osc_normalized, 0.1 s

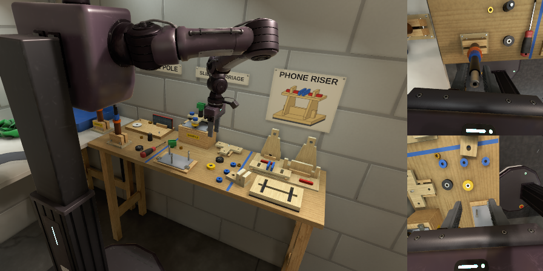R 402 -299 211, 0 0 -100, -100 5 0, 50. L 391 256 234, 0 0 -100, -15 -99 0, 28. Base. Camera -466 -650 649, 82 37 -44, 44 -90 5

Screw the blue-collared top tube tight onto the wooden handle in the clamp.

[0.000, 0.000, 0.000, 0.000, 0.000, 0.000, 0.10, 0.000, 0.000, 0.000, -0.001, 0.000, 0.070, 1.00, 0.000, 0.000, 0.000]
